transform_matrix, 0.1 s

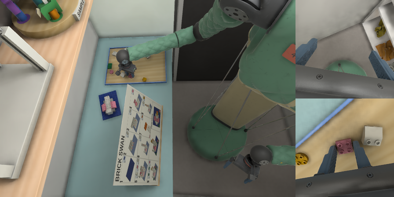R 236 -737 25, 0 0 -100, 25 -97 0, 35. L 361 144 -11, 50 0 -86, 0 -100 0, 110. Base. Camera 595 -147 1049, -26 -33 -91, -62 77 -11
right matrix: 0.969 0.248 -0.004 0.236 0.248 -0.969 0.002 -0.737 -0.004 -0.003 -1.000 0.025; gripper: 0.035
left matrix: 0.864 -0.001 0.503 0.361 0.001 -1.000 -0.003 0.144 0.503 0.003 -0.864 -0.011; gripper: 0.110
base: 0.000 0.000 0.000

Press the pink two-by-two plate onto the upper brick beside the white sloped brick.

right matrix: 0.969 0.248 -0.003 0.237 0.248 -0.969 0.001 -0.737 -0.003 -0.002 -1.000 0.024
